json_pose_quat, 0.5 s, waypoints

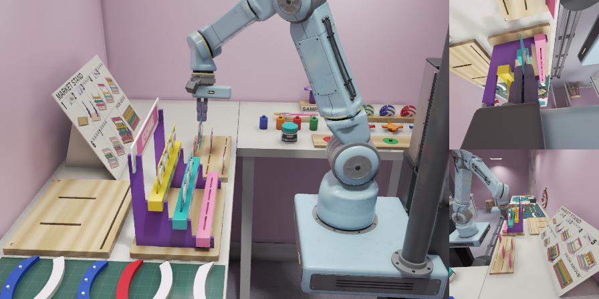R 448 -142 1016, 2 26 -96, -100 -1 -3, 1. Base. Camera 308 1057 1498, 6 -90 -44, -100 -6 0
{"arm": {"position": [0.448, -0.142, 1.016], "rotation": [0.102, -0.705, 0.696, 0.084], "gripper": 0.001}, "base": [0.000, 0.000, 0.000]}

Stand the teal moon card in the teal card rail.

{"arm": {"position": [0.460, -0.051, 1.012], "rotation": [0.105, -0.706, 0.696, 0.080]}}
